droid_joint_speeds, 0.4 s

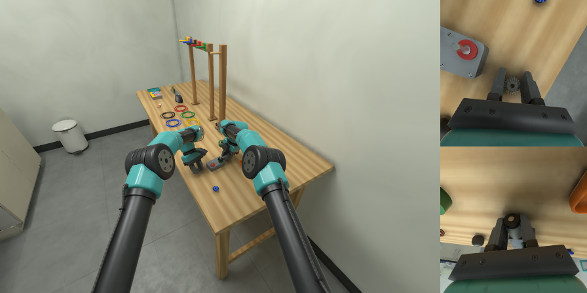R joints -8 75 37 -2 67 -114, 844 -101 23, 0 31 -95, -84 -52 -17, 26. L joints -10 72 48 5 80 -124, 748 59 22, -36 -35 -87, -69 72 -1, 30. Camera 56 -6 714, 79 -6 -62, -7 -100 0

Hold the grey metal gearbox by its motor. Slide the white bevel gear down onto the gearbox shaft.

[0.00, 0.00, 0.00, 0.00, 0.00, 0.00, 1.00, -0.02, -0.08, 0.03, 0.03, 0.01, 0.09, 1.00]
